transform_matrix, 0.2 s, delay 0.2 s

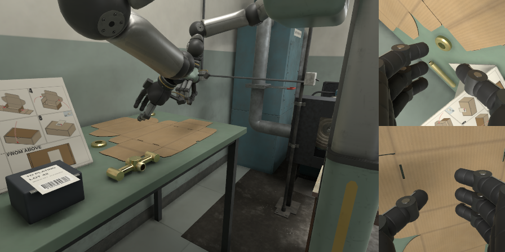R 508 -177 152, -1 25 -97, 0 97 25, 30, tips 0 -25 144, 23 23 146, 0 23 146, -23 23 146. L 505 111 152, 70 0 -71, -50 71 -50, 31, tips 0 25 144, 23 -23 146, 0 -23 146, -23 -23 146. Base. Camera -62 695 336, 52 -81 -28, -84 -54 2
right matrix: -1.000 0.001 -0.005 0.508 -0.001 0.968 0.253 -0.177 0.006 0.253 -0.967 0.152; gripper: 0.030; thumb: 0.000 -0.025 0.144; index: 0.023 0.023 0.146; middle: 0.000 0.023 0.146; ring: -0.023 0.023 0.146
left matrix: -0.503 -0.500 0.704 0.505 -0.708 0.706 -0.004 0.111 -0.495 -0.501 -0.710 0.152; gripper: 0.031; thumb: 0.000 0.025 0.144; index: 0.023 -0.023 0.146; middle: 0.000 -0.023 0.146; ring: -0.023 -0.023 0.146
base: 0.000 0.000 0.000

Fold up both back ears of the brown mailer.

right matrix: -1.000 0.001 -0.006 0.507 0.000 0.967 0.253 -0.177 0.006 0.253 -0.967 0.152; gripper: 0.035; thumb: 0.000 -0.027 0.145; index: 0.023 0.025 0.146; middle: 0.000 0.025 0.146; ring: -0.023 0.025 0.146
left matrix: -0.504 -0.503 0.702 0.503 -0.709 0.705 -0.004 0.112 -0.493 -0.500 -0.712 0.151; gripper: 0.035; thumb: 0.000 0.027 0.145; index: 0.023 -0.026 0.147; middle: 0.000 -0.026 0.147; ring: -0.023 -0.026 0.147
